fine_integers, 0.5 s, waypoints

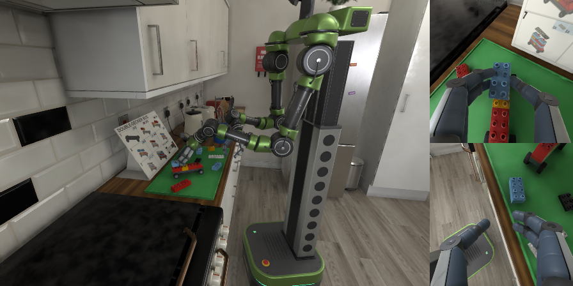R 374 1 974, 38 47 -80, 86 -49 12, 38, tips 0 -28 145, 12 27 147, -12 27 147. L 659 120 1001, 64 31 -70, 27 -95 -18, 23, tips 0 20 144, 12 -19 146, -12 -21 146. Base. Camera 557 1092 1460, -8 -93 -35, -100 9 0
37380,121,97430,-23829,-14479,-8827,3781,0,-2813,14535,1152,2673,14653,-1152,2682,14653,65929,12008,100095,-26584,-2665,-10534,2296,0,2012,14369,1152,-1855,14579,-1151,-2135,14620,0,0,0

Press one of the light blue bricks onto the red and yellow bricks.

37359,122,97437,-23830,-14480,-8831,3789,0,-2863,14552,1151,2699,14611,-1151,2707,14626,66029,11990,99329,-26315,-3021,-10689,797,0,-589,13269,1152,328,13700,-1151,365,13620,-3,-11,-2
